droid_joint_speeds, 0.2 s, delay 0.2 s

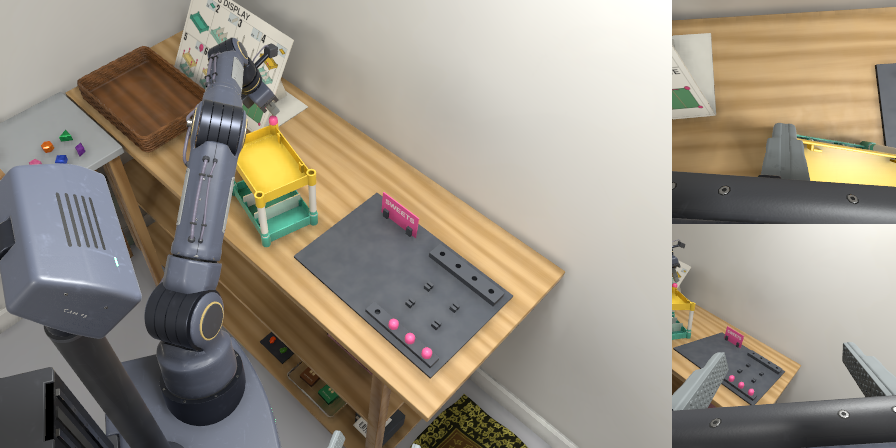R joints 6 -31 -19 139 67 65 39, 300 -157 447, 60 80 -7, 74 -52 43, 110. L joints 52 37 -36 52 42 65 112, 333 776 234, 41 15 -90, 34 -94 1, 0. Torso joints 582. Base. Camera 174 -429 1327, 16 59 -79, 97 -26 0

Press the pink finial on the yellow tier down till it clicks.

[0.00, 0.00, 0.01, 0.00, 0.01, -0.01, 0.00, 0.00, 0.02, 0.06, 0.02, 0.02, 0.03, -0.07, -0.03, 1.00, 0.000, 0.000, 0.000, 0.00]
